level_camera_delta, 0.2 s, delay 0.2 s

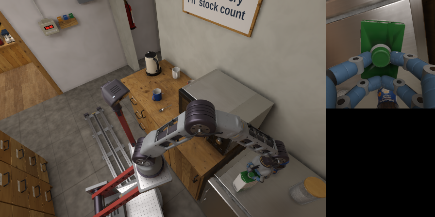R 411 920 302, -1 100 -1, -34 0 94, 19, tips 19 -17 145, 18 18 145, -18 5 142, -18 -5 141. Base. Camera 1978, -7 75 65, 100 9 0

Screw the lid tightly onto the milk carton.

R500509495500537500485t500529485i500459477m500473482r500526483 B500500500
